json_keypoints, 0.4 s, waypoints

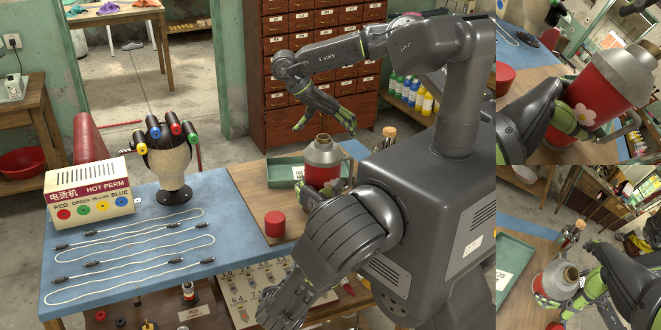R 471 -151 275, 0 0 -100, -66 -75 0, 96, tips 16 -29 113, 21 122 114, 4 122 115, -13 122 112, -29 117 93. L 471 -152 98, 47 -86 -21, -88 -47 -2, 96, tips 19 12 123, 22 -109 123, 4 -102 126, -13 -102 122, -28 -104 102. Base. Camera -324 632 859, 71 -47 -53, -58 -81 -5
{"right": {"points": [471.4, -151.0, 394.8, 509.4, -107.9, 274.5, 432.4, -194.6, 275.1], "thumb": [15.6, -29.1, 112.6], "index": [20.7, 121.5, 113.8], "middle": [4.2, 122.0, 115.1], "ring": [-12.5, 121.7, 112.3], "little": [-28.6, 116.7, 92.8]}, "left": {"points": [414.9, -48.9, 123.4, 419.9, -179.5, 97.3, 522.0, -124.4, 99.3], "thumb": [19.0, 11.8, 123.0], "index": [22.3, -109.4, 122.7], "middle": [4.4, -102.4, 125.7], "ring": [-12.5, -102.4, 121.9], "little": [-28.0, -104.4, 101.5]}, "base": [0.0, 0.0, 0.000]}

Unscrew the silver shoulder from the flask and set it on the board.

{"right": {"points": [471.8, -152.2, 373.8, 527.5, -139.7, 253.4, 414.1, -164.4, 254.3], "thumb": [15.3, -26.6, 113.9], "index": [20.7, 117.5, 116.8], "middle": [4.2, 118.0, 118.1], "ring": [-12.5, 119.1, 114.3], "little": [-28.5, 115.6, 93.8]}, "left": {"points": [415.3, -48.8, 121.6, 423.7, -177.6, 96.0, 518.6, -126.3, 96.3], "thumb": [20.0, -41.0, 124.0], "index": [20.3, -77.5, 129.3], "middle": [2.9, -85.7, 126.4], "ring": [-11.3, -94.4, 123.0], "little": [-28.1, -104.3, 101.6]}, "base": [0.1, 0.0, 0.000]}
